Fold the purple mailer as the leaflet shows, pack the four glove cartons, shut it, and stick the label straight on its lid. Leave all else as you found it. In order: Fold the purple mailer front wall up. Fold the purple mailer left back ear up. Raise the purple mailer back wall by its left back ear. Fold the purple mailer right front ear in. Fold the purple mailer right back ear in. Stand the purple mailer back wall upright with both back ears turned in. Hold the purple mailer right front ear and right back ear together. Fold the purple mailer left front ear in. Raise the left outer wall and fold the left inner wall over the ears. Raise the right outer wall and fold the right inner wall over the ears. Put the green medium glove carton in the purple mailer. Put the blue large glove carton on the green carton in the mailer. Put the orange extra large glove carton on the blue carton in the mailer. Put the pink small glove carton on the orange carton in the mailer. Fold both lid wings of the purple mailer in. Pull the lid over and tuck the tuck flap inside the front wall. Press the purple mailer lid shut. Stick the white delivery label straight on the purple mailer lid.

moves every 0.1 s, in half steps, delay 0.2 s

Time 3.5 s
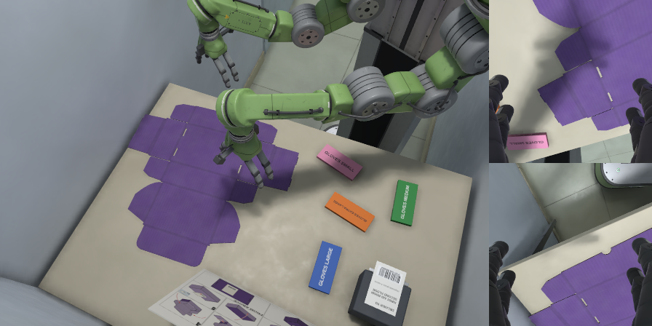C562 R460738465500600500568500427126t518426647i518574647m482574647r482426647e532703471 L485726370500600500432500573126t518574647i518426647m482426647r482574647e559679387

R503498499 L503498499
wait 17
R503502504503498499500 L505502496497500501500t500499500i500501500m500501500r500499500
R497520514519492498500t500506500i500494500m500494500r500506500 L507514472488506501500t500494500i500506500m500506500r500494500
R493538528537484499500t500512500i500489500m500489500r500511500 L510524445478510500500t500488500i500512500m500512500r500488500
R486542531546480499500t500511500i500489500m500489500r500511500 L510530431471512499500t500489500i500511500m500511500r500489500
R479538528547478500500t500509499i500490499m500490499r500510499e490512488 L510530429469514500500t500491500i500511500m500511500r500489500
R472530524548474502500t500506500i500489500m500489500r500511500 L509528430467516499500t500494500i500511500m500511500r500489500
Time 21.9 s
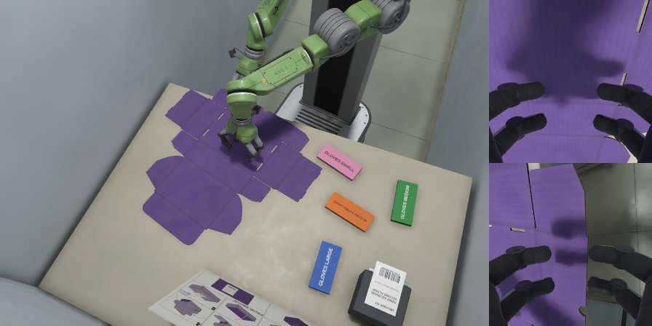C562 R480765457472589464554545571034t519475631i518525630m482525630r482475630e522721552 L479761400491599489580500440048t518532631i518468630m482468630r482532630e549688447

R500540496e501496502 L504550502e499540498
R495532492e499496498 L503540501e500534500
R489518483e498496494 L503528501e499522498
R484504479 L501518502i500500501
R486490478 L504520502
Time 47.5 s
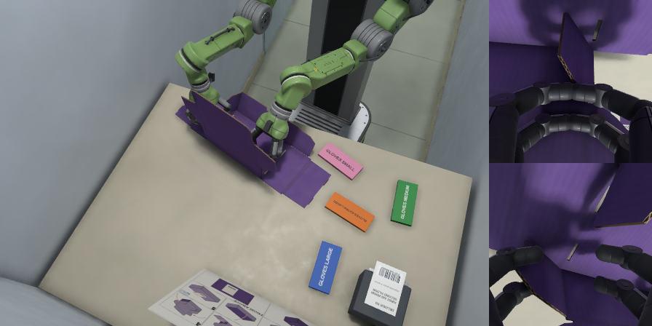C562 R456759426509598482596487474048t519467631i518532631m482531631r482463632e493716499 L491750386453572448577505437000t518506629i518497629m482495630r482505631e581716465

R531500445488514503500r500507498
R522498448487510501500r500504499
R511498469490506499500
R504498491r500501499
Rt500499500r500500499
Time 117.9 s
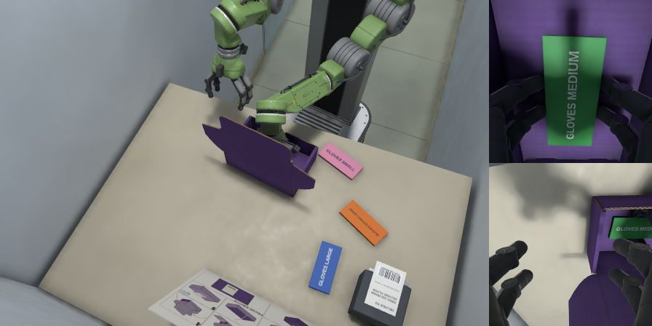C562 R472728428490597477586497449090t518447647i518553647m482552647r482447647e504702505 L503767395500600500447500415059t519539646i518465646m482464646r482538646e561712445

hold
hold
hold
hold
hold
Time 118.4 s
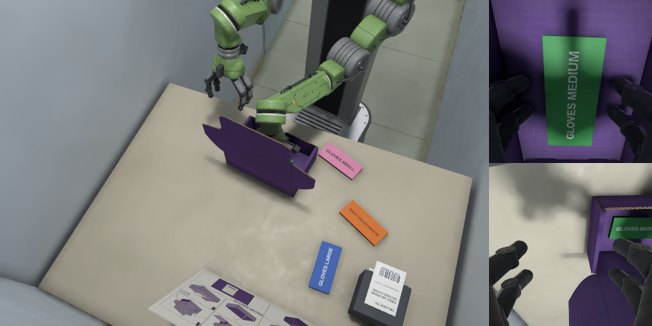C562 R472728428490597477586497449090t518447647i518553647m482552647r482447647e504702505 L503767395500600500447500415089t519552646i518448646m482447646r482553647e561712445

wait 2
L501492502
L501482502
L501466502
L503448501
L503432501500498500500
R501498502 L506418501
R499496503 L513418501500492500500
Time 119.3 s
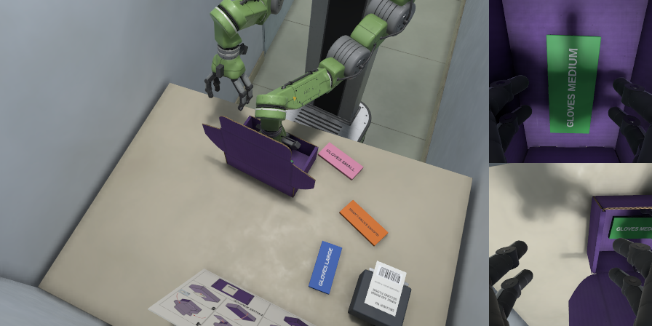C562 R472728428490597477586497449090t518447647i518553647m482552647r482447647e504702505 L503760395500600500447500415089t519552646i518448646m482447646r482553647e561710445

R495494503 L529428501502482499500
R488492503498502501500 L547446496502470499500
R482488505497502502500 L565464490502458499500
R477486505497502502500 L577480480502446499500
R474482504497502502500 L587492469502438499500
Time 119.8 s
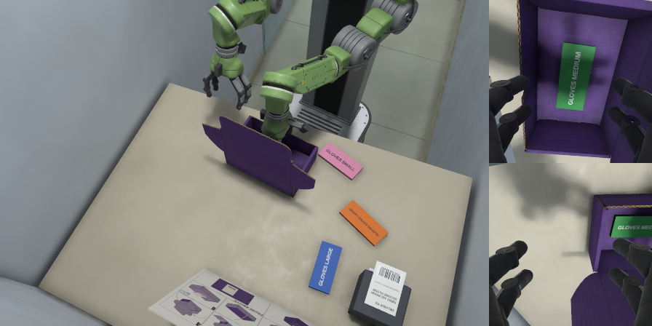C562 R470727428490597477586497449090t518447647i518553647m482552647r482447647e504702505 L509741394499600500459499409089t519553646i518448646m482447646r482553647e563700445

R471482507496502505500 L589500458500432500500
R470482509 L587504447499430498500
R470482509496500505500e493498497 L584502442501430497500e530474481
R469482508496502505500e489498498 L584502442502430499500e516478488
R470482509496502505500 L585500444500430500500
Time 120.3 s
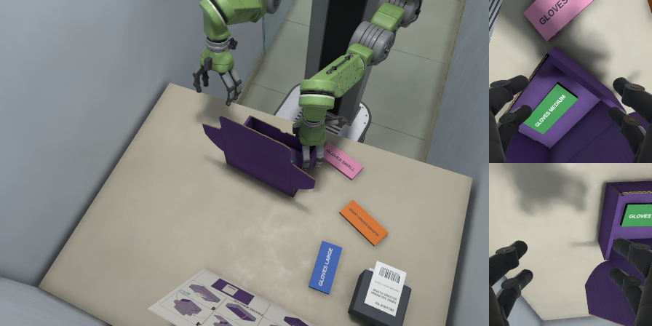C562 R463723429487596474585497448090t518447647i518553647m482552647r482447647e501701505 L531739384499600500516500401089t519553646i518448646m482447646r482553647e574698445

R471482511498502504500 L587502443499430498500
R471480511498502504500 L582498439499432498500
R471482511498502504500 L574500434499434498500
R473482510498502504500 L567500427499436498500
R474482512498502504500 L556500417497438499500
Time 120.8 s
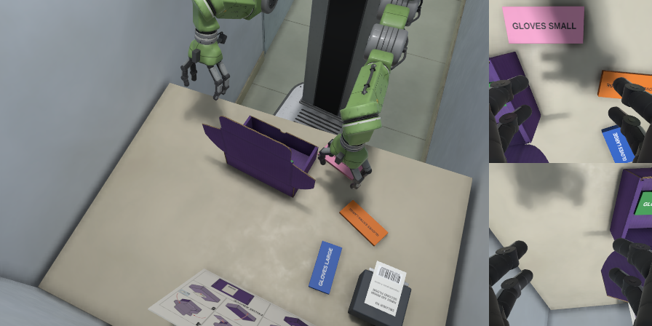C562 R454718431483594471585499447090t518447647i518553647m482552647r482447647e499700505 L553739367500600501574501432089t519553646i518448646m482447646r482553647e582693437

R480488510497500502500 L538498433497452499500
L518498469
R498498504 L504498495497496499500
hold
hold
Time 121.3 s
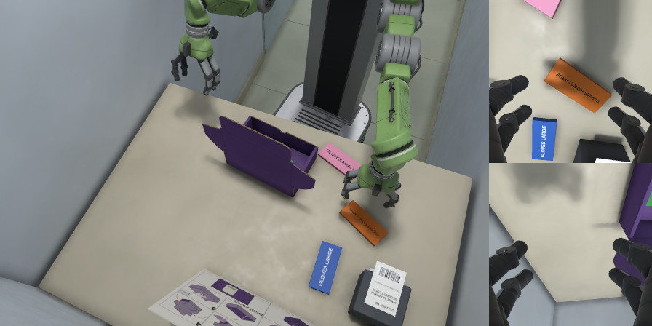C562 R449715433481593469584500446090t518447647i518553647m482552647r482447647e497699505 L566740350500600501596500473089t519553646i518448646m482447646r482553647e585687424

L498498504
hold
R501498502 B506502498
B517506494
B528511490
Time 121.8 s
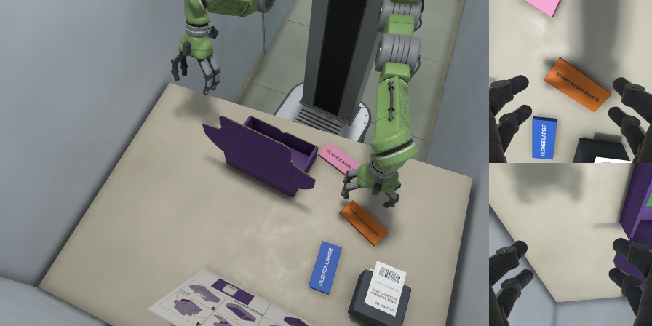C562 R449714433481593469584500446090t518447647i518553647m482552647r482447647e497699505 L566740350500600500596500473089t519553646i518448646m482447646r482553647e585688425

B537515487
B544517485
B549518483
B549518483
B546517484
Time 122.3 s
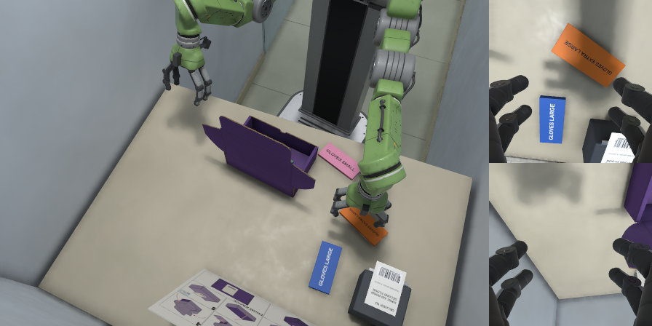C562 R442714421480593470582500443090t518447647i518553647m482552647r482447647e493699491 L556740334500600500595500469089t519553646i518448646m482447646r482553647e577688407

B540514486
B531511488
B521508492
B510504496
hold
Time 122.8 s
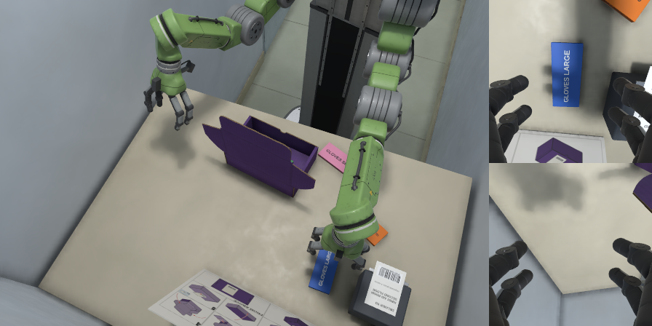C562 R430715404478593472579500438090t518447647i518553647m482552647r482447647e486699472 L539740310500600500593500463089t519553646i518448646m482447646r482553647e565688384

hold
hold
hold
hold
hold
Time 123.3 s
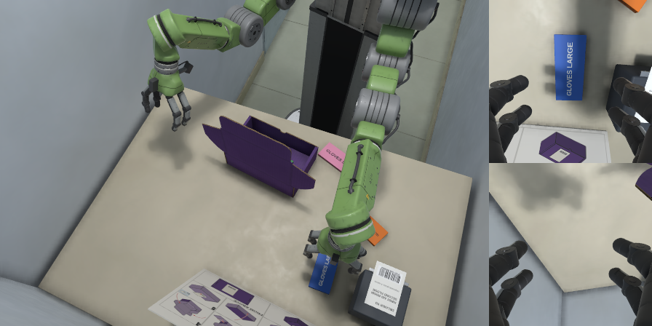C562 R430714404478593471578500438090t518447647i518553647m482552647r482447647e485699470 L538739309500600500593500463089t519553646i518448646m482447646r482553647e564688381

hold
hold
L502514506
L502534506
L501544504500498500500
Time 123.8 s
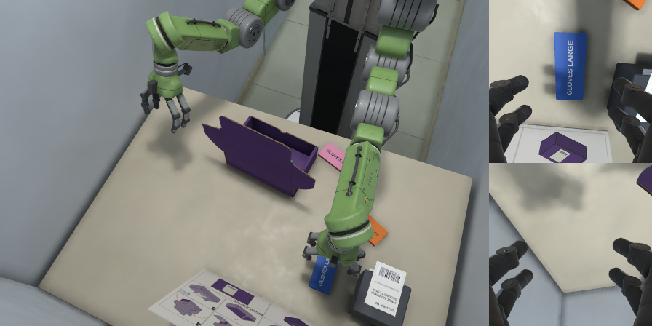C562 R429714403478593472578500438090t518447647i518553647m482552647r482447647e485699470 L537740308500600500593500463089t519553646i518448646m482447646r482553647e564688381

L501540504
L501524504
hold
hold
hold
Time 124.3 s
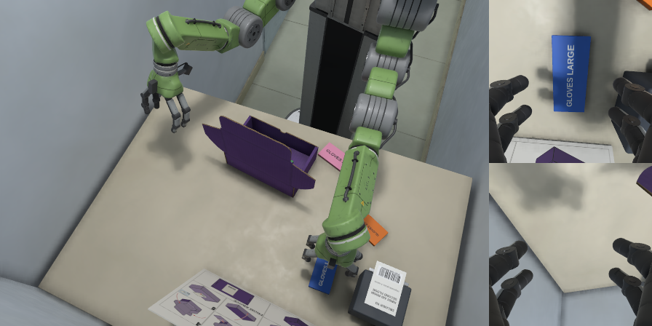C562 R429714403478593472578500438090t518447647i518553647m482552647r482447647e485699470 L538749309500600500593500464089t519553646i518448646m482447646r482553647e564693382

L500498503
hold
L498498504
L498498504
hold
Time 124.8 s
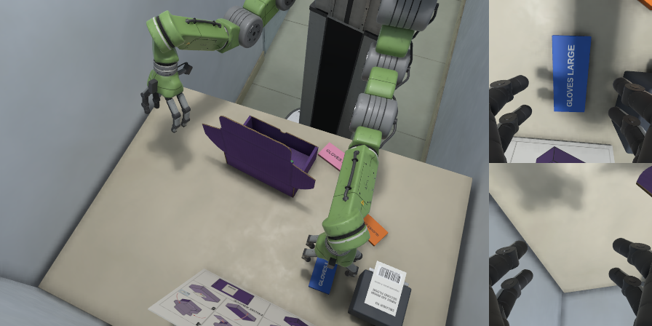C562 R429714403478593472578500438090t518447647i518553647m482552647r482447647e485699470 L538749309500600500593500463089t519553646i518448646m482447646r482553647e564693382

hold
L500524503t500494500i500504500m500503500r500497500
L501552502t500489500i500509500m500509500r500491500
L501562502t500487500i500513500m500513500r500488500
L501556502t500492500i500513500m500513500r500488500
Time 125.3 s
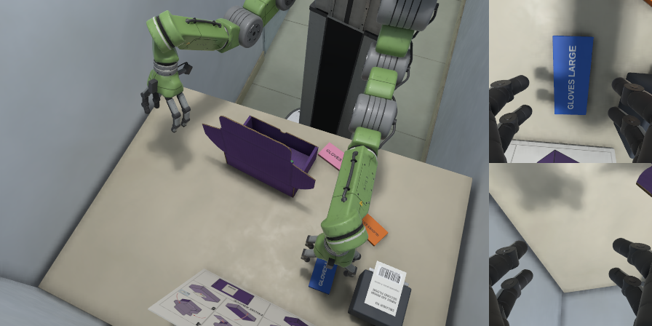C562 R429714403478593471578500438090t518447647i518553647m482552647r482447647e485699470 L537753310500600500593500463084t519549646i518449646m482449646r482552647e564694382

L500548503i500512500m500512500r500488500
L500538503t500498500i500505500m500506500r500489500
L500524503t500496500i500505500m500505500r500495500
L502514503t500495500i500504500m500504500r500500501
L501510504t500495500i500500501m500500501r500501500
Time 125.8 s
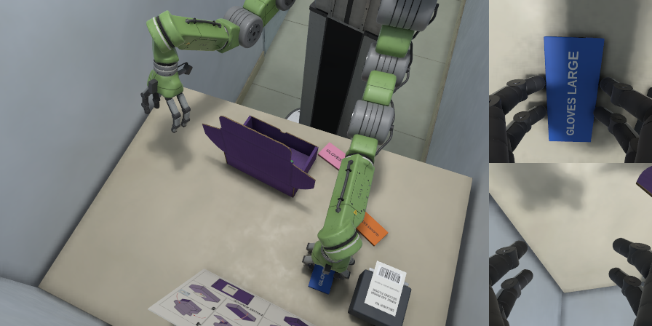C562 R429714403478593471578500438090t518447647i518553647m482552647r482447647e485699470 L537766309500600500593500463057t519538646i518465646m482465646r482535647e564700382

Lt500498500i500503500m500504500r500495499
Lt500495499i500510498m500510498r500488498
Lt500490498i500516496m500516496r500483496
Li500517496m500517496r500483496
Lt500490498i500516497m500516497r500483497
hold
Lr500484497
hold
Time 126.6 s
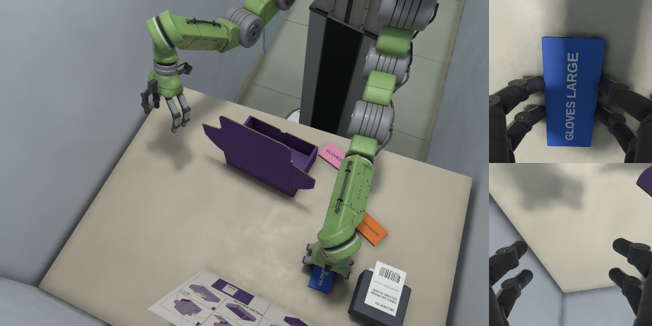C562 R429714403478593471578500438090t518447647i518553647m482552647r482447647e484699470 L537768309500600500593500463052t519535646i518467646m482466646r482534646e564701382

hold
L501476502
L502450503
L501430502
L501424504
L500418503
L501418502
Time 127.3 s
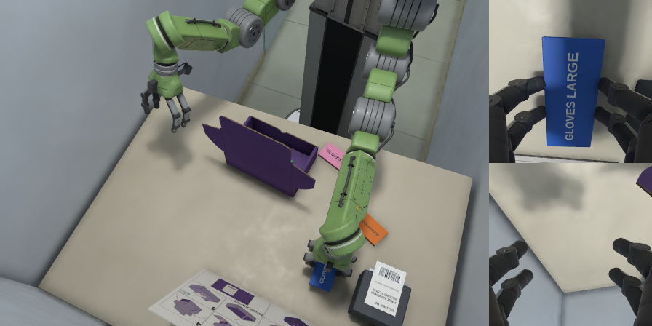C562 R429714403478593472578500438090t518447647i518553647m482552647r482447647e485699470 L537757309500600500593500464052t519535646i518467646m482466646r482534646e564697382

L501416502
L501420502
L500448503
L500482503
hold
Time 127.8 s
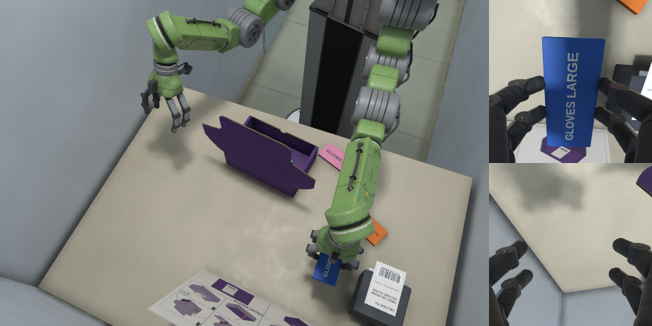C562 R429714403478593472578500438090t518447647i518553647m482552647r482447647e485699470 L537736310500600499593500463052t519535646i518467646m482466646r482534646e564687382

hold
hold
B499500500
B492498500
B479494500
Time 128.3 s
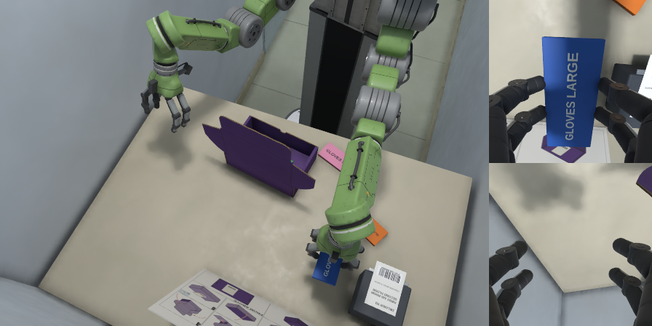C562 R429714403478593472578500438090t518447647i518553647m482552647r482447647e485699470 L537735310500600500593500463052t519535646i518467646m482466646r482534646e564685381

B465489500
B454486500
B446484500
B443484500
B446484501
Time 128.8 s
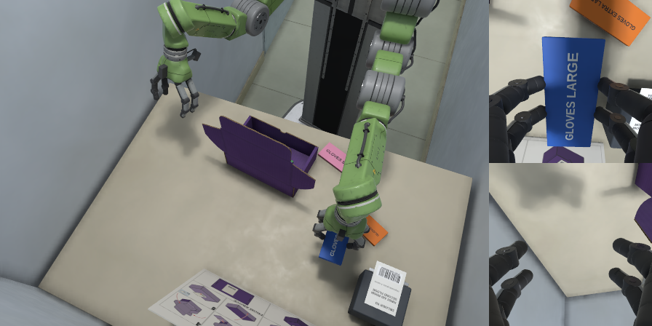C562 R436714418478593472578500438090t518447647i518553647m482552647r482447647e490699483 L544736325500600500593500463052t519535646i518467646m482466646r482534646e569685395

B453486501
B463489500
B476493500
hold
hold
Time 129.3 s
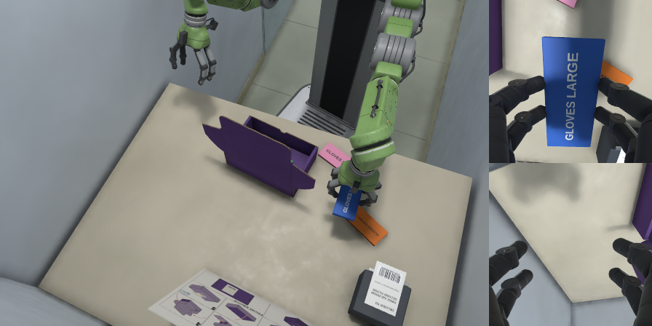C562 R446714444478593471578499438090t518447647i518553647m482552647r482447647e500699508 L554735351500600500593500464052t519535646i518467646m482466646r482534646e580685420

hold
R499502496
hold
hold
hold
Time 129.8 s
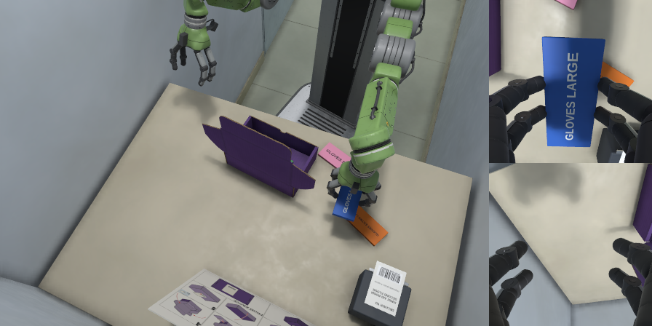C562 R446715443478593472578500438090t518447647i518553647m482552647r482447647e501699510 L554736350500600500593500464052t519535646i518467646m482466646r482534646e580685422

hold
hold
hold
L485502542500526500500
L470504585500552500500
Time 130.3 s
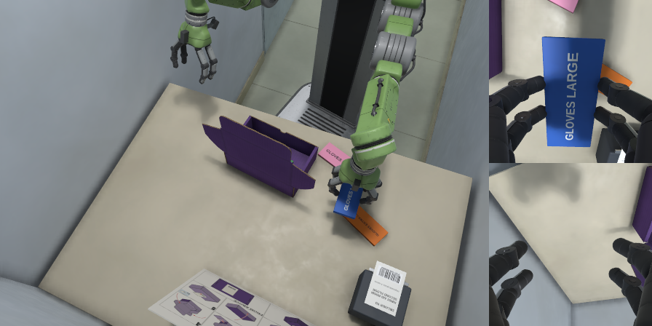C562 R446714444478593471578500438090t518447647i518553647m482552647r482447647e501699511 L554736351500600500593500464052t519535646i518467646m482466646r482534646e581685423

L463504598500562500500
L457504595500562500500
L450508585500564500500
L445510576503566500500
L439508568503568500500
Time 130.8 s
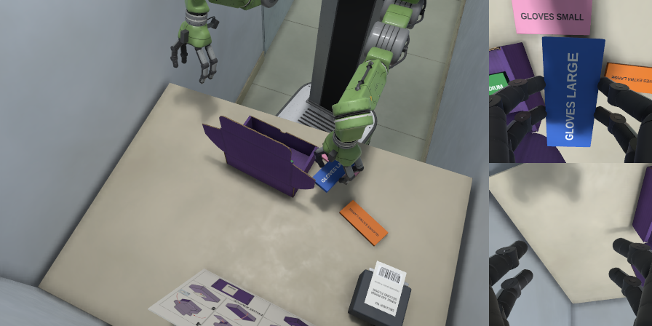C562 R446714444478593471578500438090t518447647i518553647m482552647r482447647e501699511 L545737372500600499566499425052t519535646i518467646m482466646r482534646e581691437

L433508563502568499500
L426508555500568500500
L421508549501568502500
L416506538501568502500
L411508529500568500500
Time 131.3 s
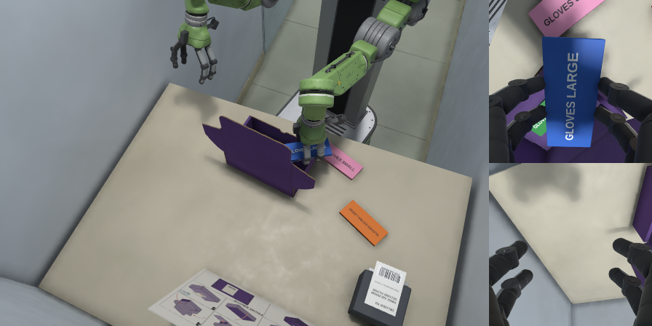C562 R446714444478593471578500438090t518447647i518553647m482552647r482447647e501699511 L527740388500600499508499400052t519535646i518467646m482466646r482534646e576695446

L406508520500568500500
L411506514501564502500
Re499498498 L445502508501540502500e460506485
L482500504
L501498502
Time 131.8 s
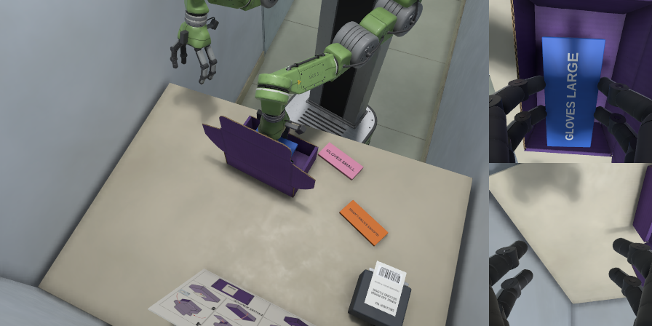C562 R446714444478593471578500438090t518447647i518553647m482552647r482447647e501699511 L503742394501600501450501414052t519535646i518467646m482466646r482534646e562696442

hold
hold
L502498499498500501500
L500516500
L501544502
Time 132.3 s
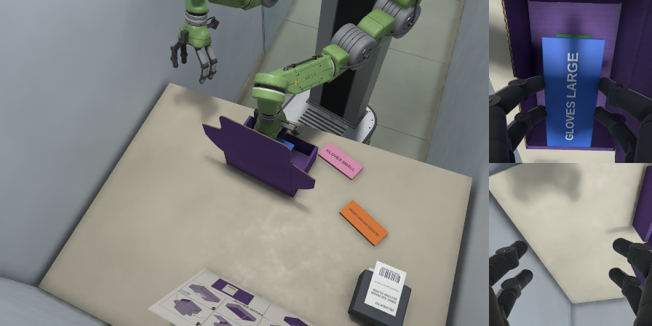C562 R446714444478593471578500438090t518447647i518553647m482552647r482447647e501699511 L503742394500600500448500415052t519535646i518467646m482466646r482534646e561697442

L504564502
L504568502
L501558502
L501546502
L501534502
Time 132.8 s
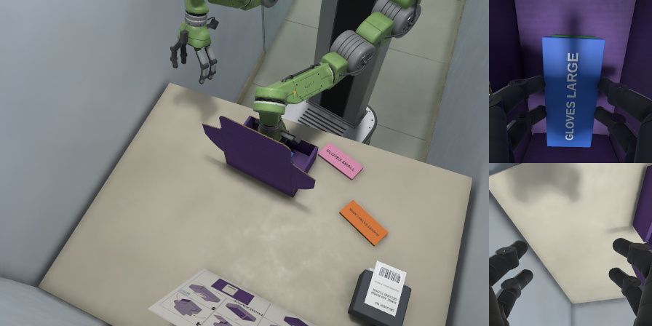C562 R446714444478593471578500438090t518447647i518553647m482552647r482447647e501699511 L503756394500600500448500415052t519535646i518467646m482466646r482534646e562703443

L501528502
L501518502
hold
hold
Lt500493499i500511498m500512498r500488498
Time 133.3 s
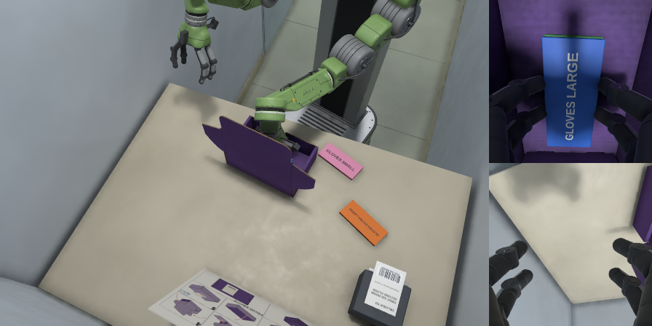C562 R446714444478593471578500438090t518447647i518553647m482552647r482447647e501699511 L502764394500600500448500415052t519535646i518467646m482466646r482534646e562708443

Lt500498500i500504500m500504500r500496500
Lt500501500i500499500m500499500r500501500
Lt500501500i500499500m500499500r500501500
Lt500502500i500498500m500498500r500501500
Lt500502500i500498500m500498500r500502500
Lt500505500i500494500m500494500r500506500
Lt500510500i500489500m500489500r500511500
Lt500514500i500485500m500485500r500515500
Li500488500r500511500
hold
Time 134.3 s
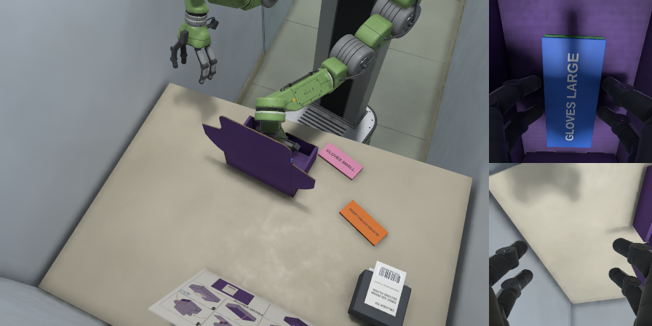C562 R446714444478593471578500438090t518447647i518553647m482552647r482447647e501699511 L503764394500600500448500415067t519543646i518459647m482459647r482542647e562708443

hold
hold
hold
L501496502
L501486502
L501472502
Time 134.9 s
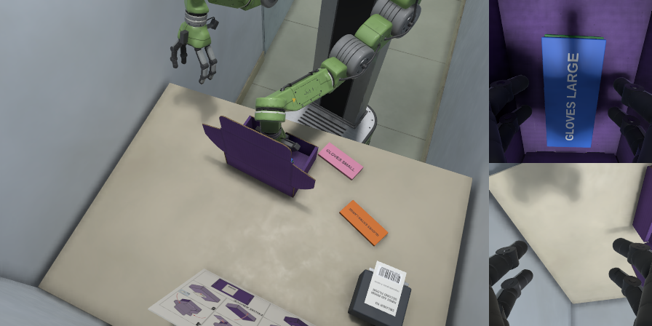C562 R446714444478593471578500438090t518447647i518553647m482552647r482447647e501699511 L503764394500600500448500415089t519553646i518447647m482448646r482553647e562708443

L501454502
L503438500
L507424499500496500500
L513420500502490499500
L526434497502478499500
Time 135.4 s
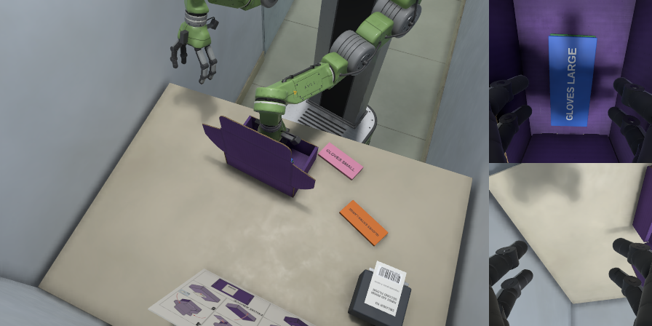C562 R446714444478593471578500438090t518447647i518553647m482552647r482447647e501699511 L503753394500600500448499415090t519553646i518447647m482447646r482553647e562704443

L538454493502464499500
L551478488500448500500
L560494483500438500500
L564506475502430499500
L564510468502428499500
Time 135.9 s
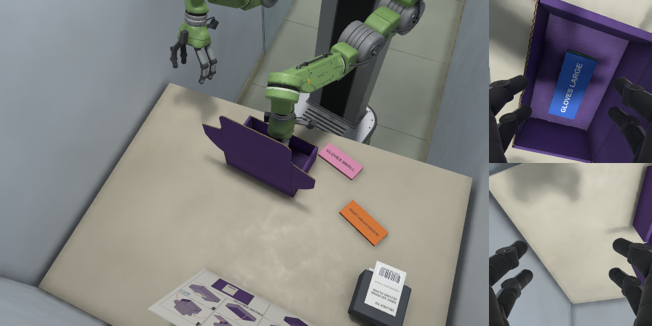C562 R446714444478593471578500438090t518447647i518553647m482552647r482447647e501699511 L512740392500600500479500402090t519553646i518447647m482447646r482553647e566696443

L559510459500428500500
L559510452500426500500
L556510448502428499500
L557508443500428500500
L560510437500430500500
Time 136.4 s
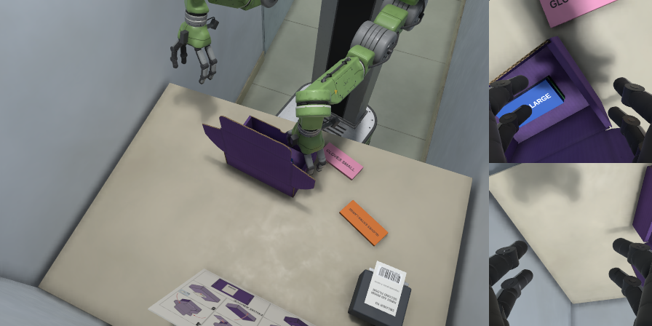C562 R446714444478593471578500438090t518447647i518553647m482552647r482447647e501699511 L528743381499600501546501411090t519553646i518447647m482447646r482553647e574695442

L563510435501432502500
L567510430501434504500
L572510426501434507500
L573512425501434507500
L570510424502436506500
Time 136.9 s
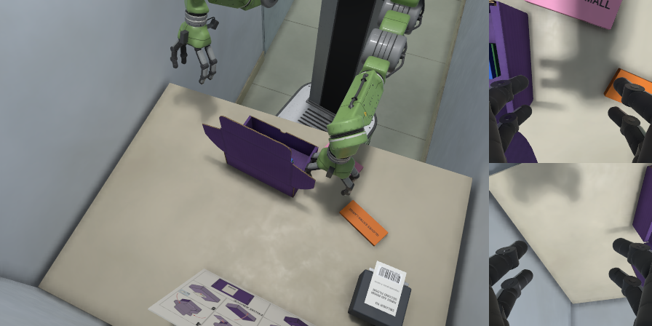C562 R446714444478593471578500438090t518447647i518553647m482552647r482447647e501699511 L545746363496600502590504457090t519553646i518447647m482447646r482553647e579692433

L564508432501436504500
L558506444500434500500
L546506459501432494500
L536502472501430492500
L528500481500430490500
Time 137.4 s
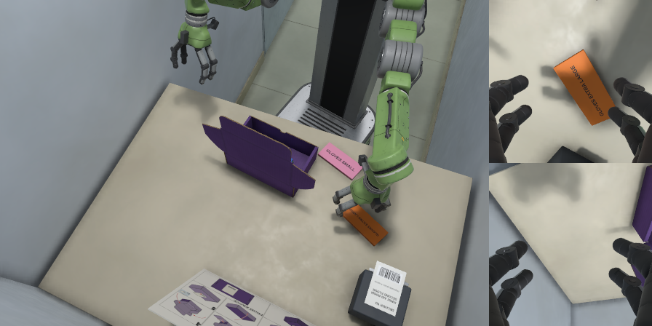C562 R446714444478593471578500438090t518447647i518553647m482552647r482447647e501699511 L562749345492600501598507518090t519553646i518447647m482447646r482553647e585688420

L521500488501434489500
L512500496501458492500
L504498499
hold
hold
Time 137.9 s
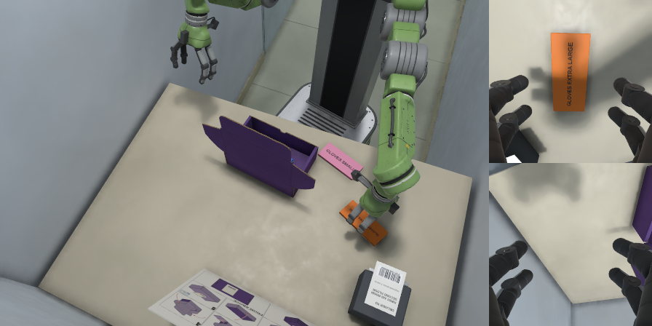C562 R446714444478593471578500438090t518447647i518553647m482552647r482447647e501699511 L568750340500600501576499564090t519553646i518447647m482447646r482553647e586684415

hold
hold
L498526504t500490500i500506500m500506500r500495500
L497552502t500485500i500511500m500512500r500489500
L497560502t500487500i500512500m500512500r500488500
L498554501t500494500i500512500m500512500r500488500
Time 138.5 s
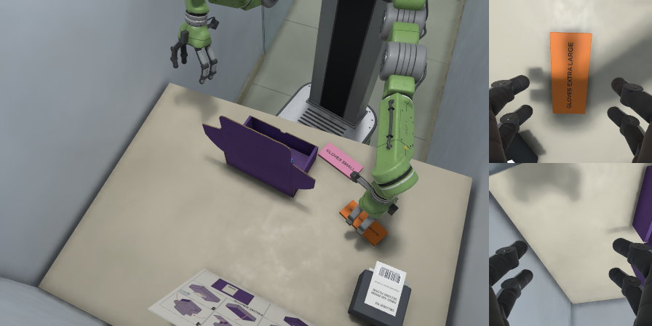C562 R446714444478593471578500438090t518447647i518553647m482552647r482447647e501699511 L568754340501600500577499564081t519547647i518450647m482450646r482550647e585685415

L500548503i500512500m500512500r500488500
L501538504498500501500t500497500i500505500m500505500r500495500
L501524504t500496500i500505500m500505500r500495500
L500514503t500495500i500501500m500501500r500499500
L500508503t500499500i500503500m500503500r500497500
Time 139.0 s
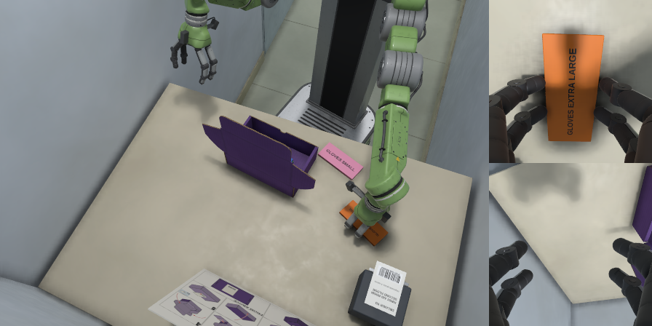C562 R446714444478593471578500438090t518447647i518553647m482552647r482447647e501699511 L568767340500600500577500564056t519537647i518465647m482465646r482536647e585691414

Lt500495499i500509498m500510498r500490498e500536500
Lt500491498i500515497m500516497r500484497
Lt500489498i500517497m500516497r500483497
Li500516497
Li500515497
Le500536500
